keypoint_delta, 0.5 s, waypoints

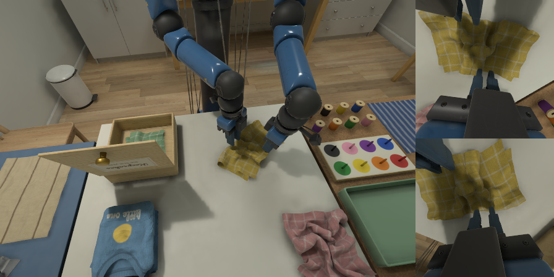R 70 558 396, 10 99 -9, -68 0 -74, 21. L 186 551 358, -12 99 11, 67 0 74, 13. Base. Camera 609, -3 81 58, 100 4 0

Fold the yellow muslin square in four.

R483487482487502505493502511 L523495510511502485517502491
